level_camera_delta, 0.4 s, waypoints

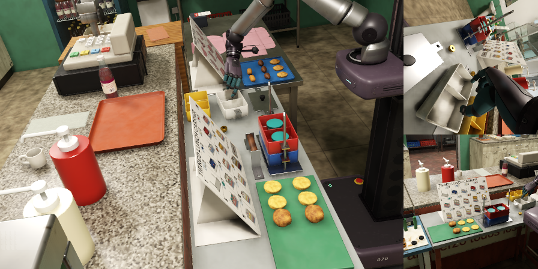R 25 777 1444, -38 92 -8, 19 -1 -98, 44, tips 15 6 124, 15 87 125, 6 43 74, -10 40 66, -22 40 59. Base. Camera 872, -7 56 82, 99 13 0

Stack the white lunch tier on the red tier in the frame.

R500509499500501500501t500499500i500500500m500500500r500500499l500500499 B500500500
